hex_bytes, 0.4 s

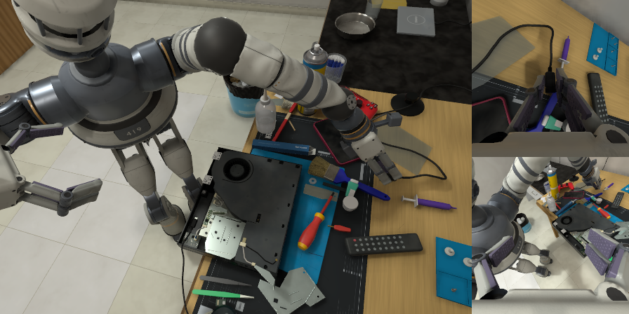R -289 359 260, 57 56 60, 59 23 -78, 120. L 303 619 357, 59 76 -27, -2 -33 -94, 20. Camera 1440, -8 82 56, 100 10 0

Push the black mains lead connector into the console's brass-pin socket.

85D8F88AE86D8518F500086A9346624CB65C85AFEE
